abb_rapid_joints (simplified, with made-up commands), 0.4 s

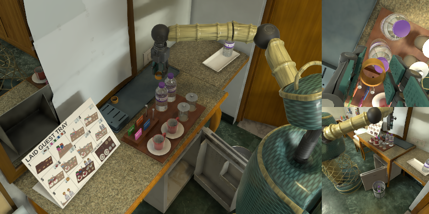R joints 108 31 75 81 106 87 -64, 864 -125 1015, 1 0 -100, -93 -37 -1, 40. Torso joints 570. Base. Camera -105 762 2178, 50 -46 -74, -68 -74 0
MoveAbsJ [108.4,30.8,75.4,81.0,106.1,87.4,-63.9], v10, fine, tool0;
g_MoveTo 39.5;
Set_torso [569.6];
Set_base [0.0,0.0,0.0];

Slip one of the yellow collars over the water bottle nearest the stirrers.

MoveAbsJ [108.8,32.8,75.2,82.7,106.3,88.1,-66.7], v60, fine, tool0;
g_MoveTo 38.9;
